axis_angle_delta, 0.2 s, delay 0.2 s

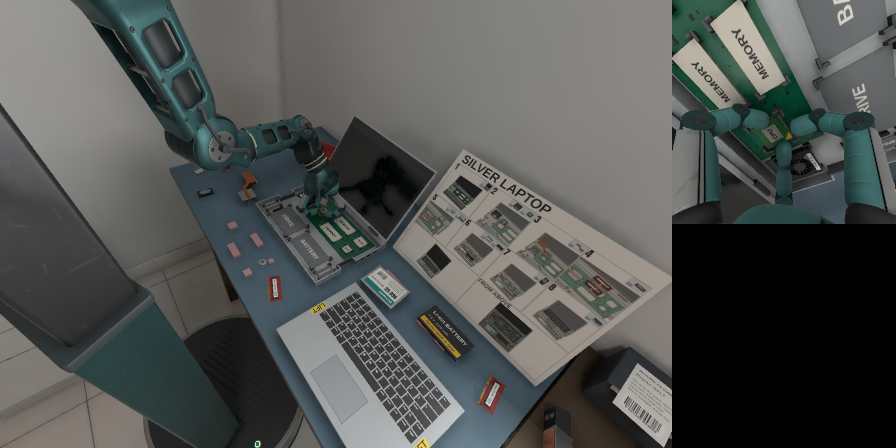R 401 -91 808, -2 0 -100, -9 100 0, 32, tips 0 -28 137, 15 9 133, -23 14 137. Base. Camera -140 -401 1419, 63 29 -72, 49 -87 8

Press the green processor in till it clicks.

position: 0.0 0.0 0.0; gripper: 4.4; thumb: 0.0 -0.4 -0.1; index: 1.0 0.6 0.2; middle: -0.3 0.2 -0.1
base: 0.0 0.0 0.0
